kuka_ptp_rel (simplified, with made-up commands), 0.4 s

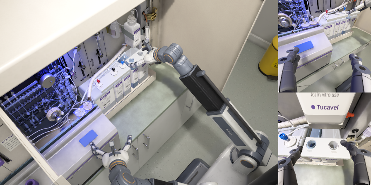R joints -10 128 190 -5 -78 93, 715 -78 285, 77 4 -64, 8 -100 3, 109, tips 0 -66 145, 12 50 149, -12 68 146. L joints 45 136 83 55 -103 43, 477 322 295, 73 -40 -55, -51 -86 -5, 126, tips 0 75 145, 12 -74 147, -12 -74 147. Torso joints 361. Camera 128 508 1208, 40 -39 -83, -72 -70 -1

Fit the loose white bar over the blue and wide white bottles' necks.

R: PTP_REL {A1 -0.19, A2 1.13, A3 4.9, A4 -0.13, A5 -1.14, A6 0.05}
R: GRIP(125.8)
R: SET_thumb({thumb_x 0.0, thumb_y -7.8, thumb_z -0.4})
R: SET_index({index_x 0.0, index_y 17.9, index_z -0.9})
R: SET_middle({middle_x 0.0, middle_y 6.2, middle_z -0.3})
